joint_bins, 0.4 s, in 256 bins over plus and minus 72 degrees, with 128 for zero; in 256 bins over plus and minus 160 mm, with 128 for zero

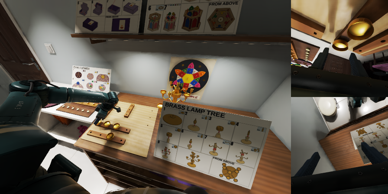R joints 157 70 -126 101 -64 115 -151, 349 -400 416, -1 0 -100, 0 100 0, 110. L joints 88 66 -116 93 -113 94 -29, 376 513 67, -29 54 -79, -88 -48 -1, 55. Torso joints 411. Base. Head 25 35. Camera 109 37 556, 74 35 -57, 42 -91 0

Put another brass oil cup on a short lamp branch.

128 129 128 129 128 127 128 255 124 125 126 123 129 122 129 129 131 128 128 128 128 128
